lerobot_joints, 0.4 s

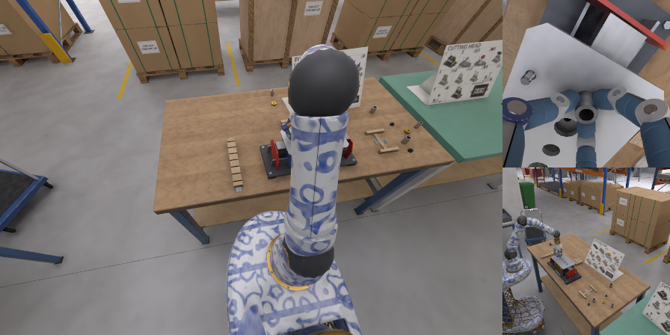R joints -4 24 -27 103 14 55 -29, 487 -135 149, 1 0 -100, 100 0 1, 13, tips 0 -15 146, 13 7 146, -12 7 146. Torso joints 523. Base. Camera 9 138 714, 54 -10 -83, -18 -98 0
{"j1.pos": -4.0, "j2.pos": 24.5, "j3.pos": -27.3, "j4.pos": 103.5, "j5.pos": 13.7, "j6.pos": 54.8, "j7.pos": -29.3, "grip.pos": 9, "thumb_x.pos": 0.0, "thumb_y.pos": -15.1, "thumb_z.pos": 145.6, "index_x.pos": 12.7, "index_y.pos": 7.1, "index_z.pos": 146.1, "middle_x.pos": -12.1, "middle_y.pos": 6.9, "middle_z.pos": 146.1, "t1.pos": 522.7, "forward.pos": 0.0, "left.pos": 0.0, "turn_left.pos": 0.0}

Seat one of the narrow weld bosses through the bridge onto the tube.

{"j1.pos": -4.1, "j2.pos": 24.4, "j3.pos": -27.3, "j4.pos": 103.5, "j5.pos": 13.6, "j6.pos": 54.7, "j7.pos": -29.2, "grip.pos": 11, "thumb_x.pos": 0.0, "thumb_y.pos": -16.4, "thumb_z.pos": 145.9, "index_x.pos": 14.2, "index_y.pos": 7.5, "index_z.pos": 146.2, "middle_x.pos": -13.4, "middle_y.pos": 8.1, "middle_z.pos": 146.2, "t1.pos": 522.3, "forward.pos": 0.0, "left.pos": 0.0, "turn_left.pos": 0.0}
